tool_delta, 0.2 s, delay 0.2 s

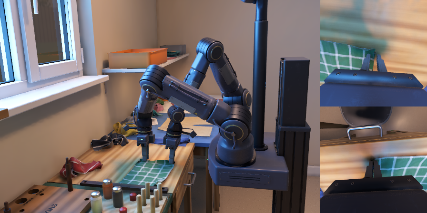R 31 573 1351, -12 99 2, -25 0 -97, 3. L -90 573 1399, -1 100 -3, 24 4 97, 19. Base. Camera 1353, -1 23 97, 100 4 0

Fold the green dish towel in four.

R500500500500500500503 L500496491500500501523 B500500500
